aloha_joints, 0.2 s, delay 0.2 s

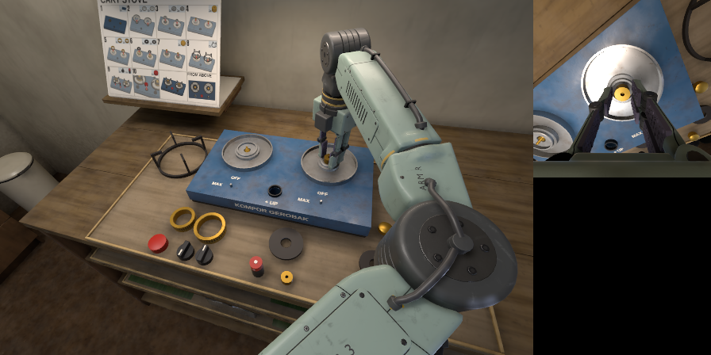R joints 24 96 -82 72 93 -99 -120, 830 127 111, 0 0 -100, -21 -98 0, 30. Torso joints 619. Base. Camera 390 -68 554, 49 46 -74, 62 -78 -8
[0.420, 1.672, -1.437, 1.249, 1.625, -1.732, -2.092, 0.25, 0.619, 0.000, 0.000, 0.000]

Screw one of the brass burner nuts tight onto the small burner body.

[0.417, 1.667, -1.429, 1.245, 1.617, -1.738, -2.373, 0.11, 0.619, 0.000, 0.000, 0.000]
